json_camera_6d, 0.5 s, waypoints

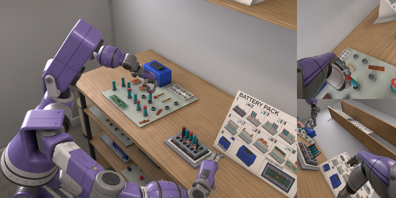R 255 281 1248, 54 24 80, 13 -97 20, 96, tips 15 -12 123, 21 106 124, 4 106 125, -13 107 122. L 10 -49 1827, 4 82 58, -96 19 -21, 10, tips 15 -33 124, 24 -58 126, 7 -59 125, -10 -40 60. Base. Camera 1105, -3 -82 -57
{"right": {"position": [0.255, 0.281, 1.248], "rotation": [-0.829, 0.005, 0.560, 0.130, -0.971, 0.200], "gripper": 0.096, "thumb": [0.015, -0.012, 0.123], "index": [0.021, 0.106, 0.124], "middle": [0.004, 0.106, 0.125], "ring": [-0.013, 0.107, 0.122]}, "left": {"position": [0.010, -0.049, 1.827], "rotation": [0.284, 0.545, -0.789, -0.958, 0.194, -0.211], "gripper": 0.010, "thumb": [0.015, -0.033, 0.124], "index": [0.024, -0.058, 0.126], "middle": [0.007, -0.059, 0.125], "ring": [-0.010, -0.040, 0.060]}, "base": [0.000, 0.000, 0.000]}

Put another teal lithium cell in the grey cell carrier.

{"right": {"position": [0.254, 0.281, 1.247], "rotation": [-0.829, 0.004, 0.559, 0.130, -0.971, 0.200], "gripper": 0.096, "thumb": [0.015, -0.012, 0.123], "index": [0.021, 0.106, 0.124], "middle": [0.004, 0.106, 0.125], "ring": [-0.013, 0.107, 0.122]}, "left": {"position": [0.059, -0.040, 1.724], "rotation": [0.295, 0.538, -0.790, -0.955, 0.196, -0.223], "gripper": 0.000, "thumb": [0.016, -0.046, 0.120], "index": [0.023, -0.052, 0.124], "middle": [0.006, -0.052, 0.122], "ring": [-0.010, -0.041, 0.057]}, "base": [0.000, 0.000, 0.000]}
